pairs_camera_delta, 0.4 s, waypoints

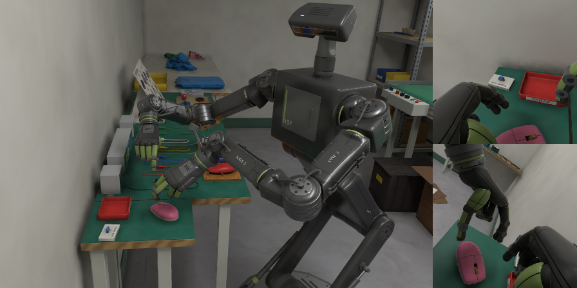R -198 72 1237, 6 99 13, 5 12 -99, 34, tips 15 13 125, 15 80 126, 6 44 74, -10 40 66, -21 39 60. L -146 143 1166, -37 66 65, 73 -22 64, 75, tips 15 -2 125, 24 -92 126, 6 -92 125, -10 -40 66, -21 -39 60. Camera 668, 3 -93 -38

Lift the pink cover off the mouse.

R: position x=+4 y=+36 z=-1 rotation rx=-0.1 ry=+0.2 rz=-0.1 grip=-28 thumb thumb_x=+1 thumb_y=+27 thumb_z=-5 index index_x=+2 index_y=-26 index_z=-5 middle middle_x=+0 middle_y=+0 middle_z=-2 ring ring_x=+0 ring_y=+0 ring_z=-3 little little_x=+0 little_y=+0 little_z=-2 | L: position x=-10 y=+16 z=+14 rotation rx=-7.9 ry=+1.8 rz=-7.2 grip=+4 thumb thumb_x=+0 thumb_y=+2 thumb_z=+0 index index_x=+0 index_y=-2 index_z=+0 middle middle_x=+0 middle_y=-2 middle_z=+0 ring ring_x=+0 ring_y=+0 ring_z=-1 little little_x=+0 little_y=+1 little_z=+0
